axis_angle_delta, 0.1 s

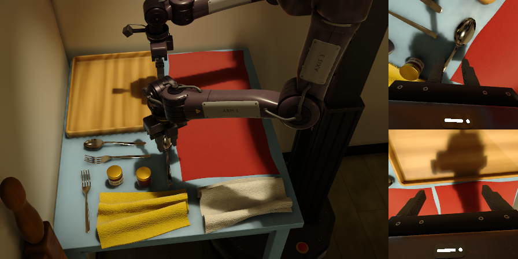R 407 -176 123, 0 0 -100, 0 -100 0, 110. L 409 95 68, 0 1 -100, -92 -39 0, 33. Base. Camera 425 891 1039, -8 -65 -75, -99 12 0

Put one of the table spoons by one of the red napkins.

right position: 0.0 0.0 0.0
left position: 0.2 -0.1 -0.4; rotation: -0.05 -0.01 -1.00 9.2
base: 0.0 0.0 0.0
